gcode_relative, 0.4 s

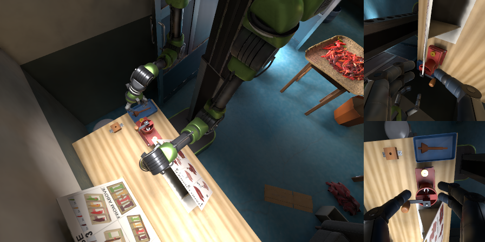R 427 -75 1069, 1 1 -100, -100 -2 -1, 49, tips 0 -34 145, 12 33 147, -12 33 146. L 486 203 1103, -45 -41 -79, 87 1 -49, 36, tips 0 27 145, 12 -26 146, -12 -26 147. Base. Camera 568 428 1963, -30 -30 -91, -81 59 8

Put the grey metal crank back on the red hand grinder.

T1 G91 G1 X0.6 Y-8.9 Z1.7 A0.0 B0.0 C0.0 S49.9
T2 G91 G1 X0.0 Y0.0 Z0.0 A0.0 B0.0 C0.0 S35.8
